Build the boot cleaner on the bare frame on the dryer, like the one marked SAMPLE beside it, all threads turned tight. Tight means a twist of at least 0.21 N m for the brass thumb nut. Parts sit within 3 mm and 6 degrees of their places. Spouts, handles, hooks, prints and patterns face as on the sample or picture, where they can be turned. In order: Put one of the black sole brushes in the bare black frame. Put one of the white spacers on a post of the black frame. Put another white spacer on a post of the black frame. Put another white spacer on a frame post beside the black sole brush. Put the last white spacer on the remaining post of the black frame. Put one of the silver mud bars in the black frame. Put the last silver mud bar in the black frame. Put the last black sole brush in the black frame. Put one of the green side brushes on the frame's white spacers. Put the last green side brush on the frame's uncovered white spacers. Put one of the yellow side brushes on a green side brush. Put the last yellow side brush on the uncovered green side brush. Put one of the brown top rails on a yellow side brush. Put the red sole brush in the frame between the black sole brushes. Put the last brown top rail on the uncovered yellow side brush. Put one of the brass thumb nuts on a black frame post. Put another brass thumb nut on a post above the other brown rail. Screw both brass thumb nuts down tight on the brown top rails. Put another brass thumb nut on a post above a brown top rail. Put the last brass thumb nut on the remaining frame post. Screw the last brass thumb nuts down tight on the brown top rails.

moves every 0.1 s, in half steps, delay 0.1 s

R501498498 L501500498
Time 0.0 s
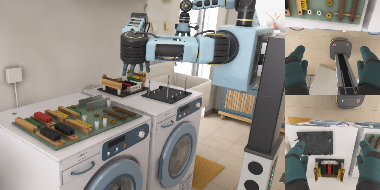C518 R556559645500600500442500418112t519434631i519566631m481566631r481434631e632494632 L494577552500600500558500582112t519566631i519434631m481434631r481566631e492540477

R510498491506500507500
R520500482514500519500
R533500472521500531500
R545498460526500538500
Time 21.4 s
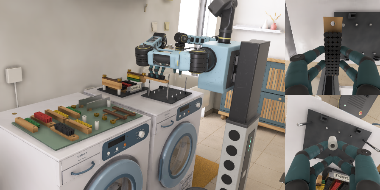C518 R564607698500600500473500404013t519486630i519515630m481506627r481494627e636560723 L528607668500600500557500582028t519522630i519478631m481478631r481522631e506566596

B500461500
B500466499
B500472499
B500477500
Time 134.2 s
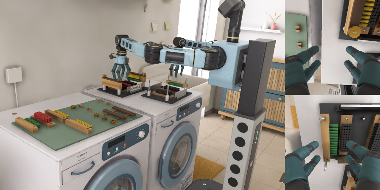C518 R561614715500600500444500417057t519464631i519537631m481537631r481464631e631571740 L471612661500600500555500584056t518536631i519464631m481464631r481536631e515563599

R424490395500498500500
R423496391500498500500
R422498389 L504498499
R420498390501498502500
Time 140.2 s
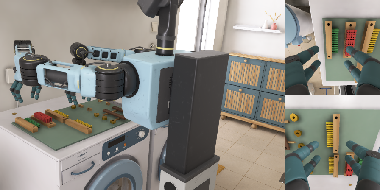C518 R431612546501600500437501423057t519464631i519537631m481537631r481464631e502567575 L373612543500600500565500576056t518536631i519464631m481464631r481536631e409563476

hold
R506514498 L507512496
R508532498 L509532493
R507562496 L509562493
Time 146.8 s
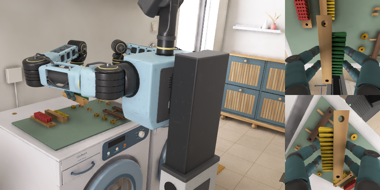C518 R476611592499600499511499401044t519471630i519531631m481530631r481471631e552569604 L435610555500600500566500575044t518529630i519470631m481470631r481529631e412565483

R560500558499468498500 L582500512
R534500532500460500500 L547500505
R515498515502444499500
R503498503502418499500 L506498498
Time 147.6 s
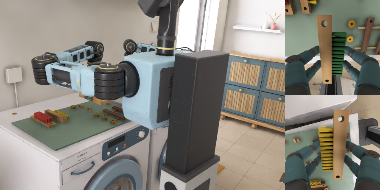C518 R484611600500600499575499434044t519471630i519531631m481530631r481471631e560569604 L446611557501600499567500574044t518529630i519470631m481470631r481529631e415565488

R499498498500376500500
R499498498500376500500
R501498496500374500500
R501498498501374502500
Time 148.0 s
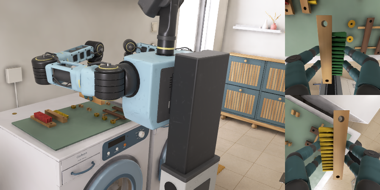C518 R484611600501600499600499498044t519471630i519531631m481530631r481471631e559569604 L446611557501600500567500574044t518529630i519470631m481470631r481529631e415565488

R501498498501376502500e498492501
R501498498501390502500
R501498498500408500500
R501498496500440500500
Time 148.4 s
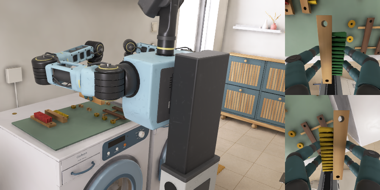C518 R484611600500600500580500560044t519471630i519531631m481530631r481471631e560568604 L446611557501600500567500574044t518529630i519470631m481470631r481529631e415566488

hold
hold
R499498498
hold
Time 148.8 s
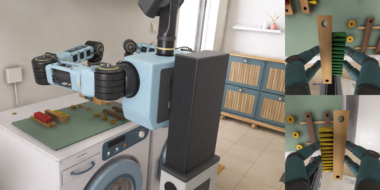C518 R484611600501600500567500574044t519471630i519531631m481530631r481471631e559568604 L446611557501600500567500574044t518529630i519470631m481470631r481529631e415566488

hold
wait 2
R498498494 L499500496
hold
hold
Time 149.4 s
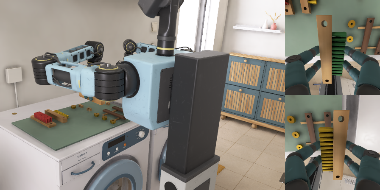C518 R484611600501600500567500574044t519471630i519531631m481530631r481471631e559568604 L446611557501600499567500574044t518529630i519470631m481470631r481529631e415566488

L499500496
hold
hold
B500499500
B500495501
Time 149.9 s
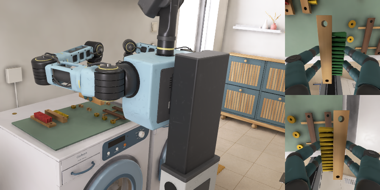C518 R484611600501600500567500574044t519471630i519531631m481530631r481471631e559568604 L446611557501600500567500574044t518529630i519470631m481470631r481529631e415566488

B501488501
B502481502
B502475503
Lt500481495m500533487 B502470504
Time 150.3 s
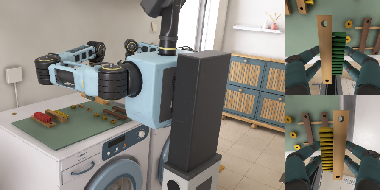C518 R487611605501600500567500575044t519471630i519531631m481530631r481471631e563568609 L449611562501600500567500575044t518529630i519470631m481470631r481529631e419566492

B503464504
B504459504
B504454505
R502500501500498500500 B504449506
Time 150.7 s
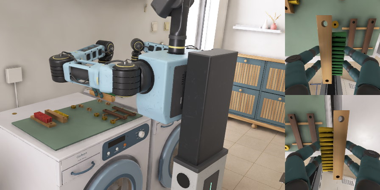C518 R496611617501600500566500575044t519471630i519531631m481530631r481471631e572568622 L459611573501600500566500575044t518529630i519470631m481470631r481530631e430566503

B504445506
B505441506
B505438506
B506435507
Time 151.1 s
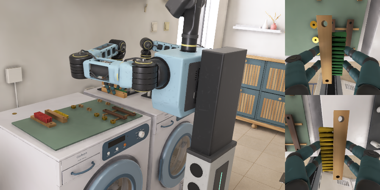C518 R510611635501600500564500577044t519471630i519531631m481530631r481471631e585568641 L473611590501600500564500577044t518529630i519470631m481470631r481530631e445566520

B506433508
B506431508
B506430508
B506430507
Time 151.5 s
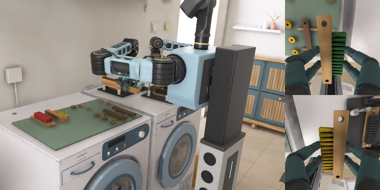C518 R526611659501600500562500579044t519471630i519531631m481530631r481471631e599568664 L491611614501600500562500578044t518529630i519470631m481470631r481530631e463566540

B506430507
B506431507
B506432508
B506434508
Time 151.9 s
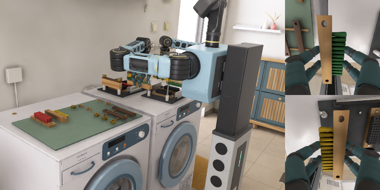C518 R539612678501600500560500580044t519471630i519531631m481530631r481471631e614568688 L505611632500600499561500579044t518529630i519470631m481470631r481530631e480566561

B505436507
B505439507
B505442506
B505446506
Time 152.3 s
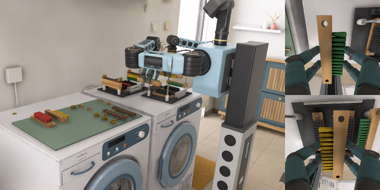C518 R552611698501600500558500581044t519471630i519531631m481530631r481471631e626568709 L518611651500600500559500581044t518529630i519470631m481470631r481530631e495566579

B504451505
L499498496 B503456505
B503461504
B503466504
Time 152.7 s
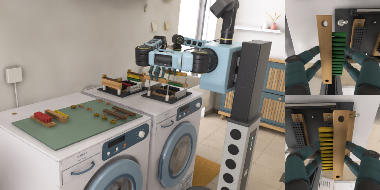C518 R561612713501600500557500582044t519471630i519531631m481530631r481471631e635568725 L528611666501600499558500581044t518529630i519470631m481470631r481530631e506566593

B502472503
B502478503
B501484502
B501490501
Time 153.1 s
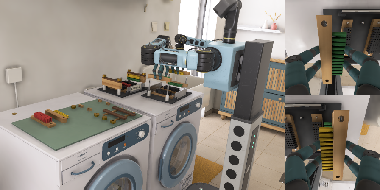C518 R566612720501600500557500582044t519471630i519531631m481530631r481471631e640568733 L533611673500600499557500582044t518529630i519470631m481470631r481530631e511566600

hold
hold
hold
hold
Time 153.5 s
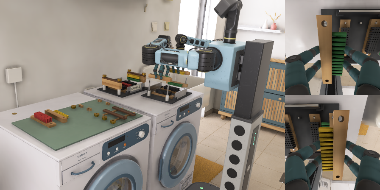C518 R566611721501600500557500582044t519471630i519531631m481530631r481471631e640568734 L533611674501600500557500582044t518529630i519470631m481470631r481530631e512566601

hold
R499502496 L499504496
R494506493 L495508491
R491512490501498502500 L493516490
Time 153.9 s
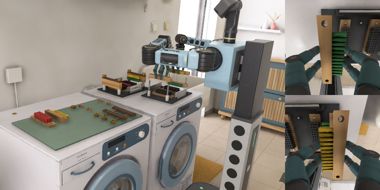C518 R566612721501600500557500582044t519471630i519531631m481530631r481471631e640568734 L533611674501600500557500582044t518529630i519470631m481470631r481530631e511566601

R491518490 L493518490
L496514493
R498510494
L501502498
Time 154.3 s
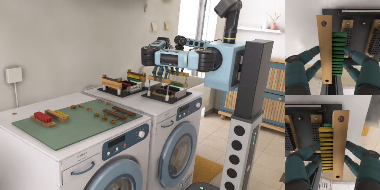C518 R564615720500600500556500583044t519471630i519531631m481530631r481471631e639569734 L532614673501600500557500582044t518529630i519470631m481470631r481530631e511567599

hold
R501498498
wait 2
R501500498 L499500496500498500500
R499502496 L499502496
R499506496 L498506494
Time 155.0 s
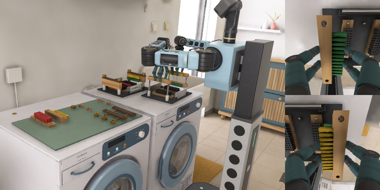C518 R565615720500600500556500583044t519471630i519531631m481530631r481471631e639569734 L532614673501600500557500582044t518529630i519470631m481470631r481530631e511567599

R499510496 L501510496
R501516498 L501516496
R501520498 L501520498
R501524498 L501524498
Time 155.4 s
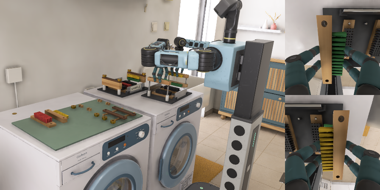C518 R564617720500600500556500583044t519471630i519531631m481530631r481471631e639570734 L532617672501600499557500582044t518529630i519470631m481470631r481530631e511568599

R501524498 L501524498
R501522498 L501522498
R501516498 L501518498
hold
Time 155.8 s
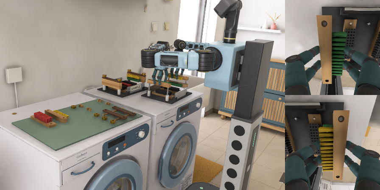C518 R564621720500600500556500583044t519471630i519531631m481530631r481471631e640572734 L532621672501600499557500582044t518529630i519470631m481470631r481530631e511570599

hold
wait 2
R501502498 L499504498
R501508498 L499512498
R501516498 L501526498
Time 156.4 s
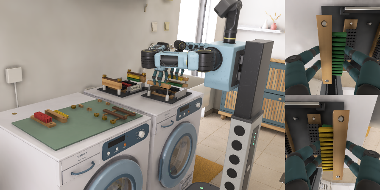C518 R564622720500600500556500583044t519471630i519531631m481530631r481471631e640572734 L532622672501600499557500582044t518529630i519470631m481470631r481530631e511571599

R501522498 L501538498
R501524498 L501548496
R501524498 L501550498
R501518498 L501542496
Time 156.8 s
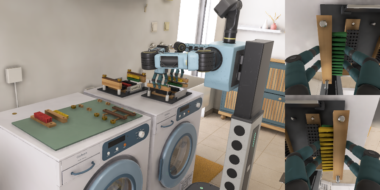C518 R564626720500600500556500583044t519471630i519531631m481530631r481471631e640574733 L532628672501600499557500582044t518529630i519470631m481470631r481530631e511574599

R501512498t500515497i500474492m500475493r500524493 L501530498t500486498i500526492m500526492r500476493
Rt500505499i500491498m500491498r500508498 Lt500495499i500509498m500509498r500492498
Rt500499500i500501500m500501500r500499500 Lt500501500i500499500m500499500r500501500
Rt500497500i500503500m500503500r500497500 Lt500503500i500497500m500497500r500503500
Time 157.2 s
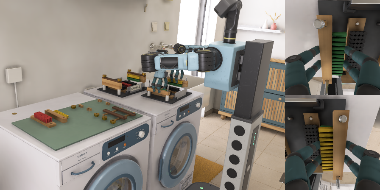C518 R564628720500600500556500583046t519470630i519532631m481532631r481469631e640574733 L532633672501600499557500582046t518531631i519469631m481469631r481531631e512575599

R499500498t500495500i500505500m500505500r500495500 Lt500504500i500495500m500495500r500504500
Rt500494500i500505500m500505500r500495500
Ri500503500m500503500 Lr500503500
Rt500498500i500501500 Lt500502500
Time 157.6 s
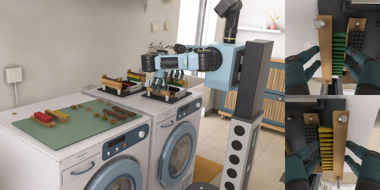C518 R564628720500600500556500583057t519464630i519537631m481536631r481464631e640574733 L532633672501600499557500582054t518535631i519465631m481465631r481535631e512576599

hold
hold
Lr500501500
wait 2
R501484498 L501484498
R501466498 L501466498
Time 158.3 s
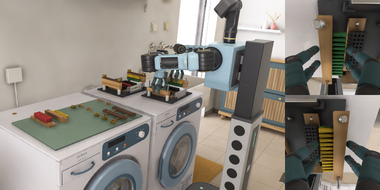C518 R564628720500600500556500583057t519463630i519537631m481536631r481464631e640574733 L532633672501600499557500582056t518536631i519464631m481464631r481536631e512575599

R501438498 L501436498
R501418496t500506500i500494500m500494500r500506500 L497414497501500502500t500501500i500499500m500499500r500501500
R497420488t500502501i500497500m500497500r500503500 L484404494
R491438477500502500500t500509499i500486498m500486498r500514498 L462408490
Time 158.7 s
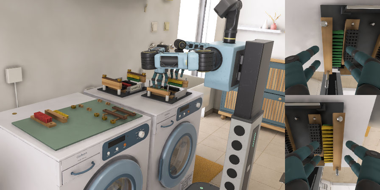C518 R564615719500600500556500583051t519467631i519533631m481533631r481467631e639570734 L531619672500600500557500582057t518537631i519464631m481464631r481536631e511570599

R482464459500504500500t500505500i500495500m500495500r500505500 L427434484500504500500
R474482445500506500500t500505500i500495500m500496500r500504500 L396460478
R468494432500506500500i500500501 L374484474500506500500
R466498426500506500500t500508498i500487497m500487497r500513497 L363494471500506500500
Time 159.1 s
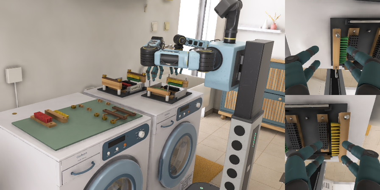C518 R561612712500600500558500581039t519472631i519527631m481528630r481473630e634569733 L517613670500600500558500581057t518537631i519463631m481464631r481537631e509566594

R466498424500506500500t500502500i500498500m500498500r500502500 L361498471501508502500
R466498426500508500500t500507499i500490498m500490498r500510498 L361498471
R466498426t500498502i500504502m500504502r500496502 L361498471501506502500
R466498426500508500500t500498501i500504501 L361498471501506502500
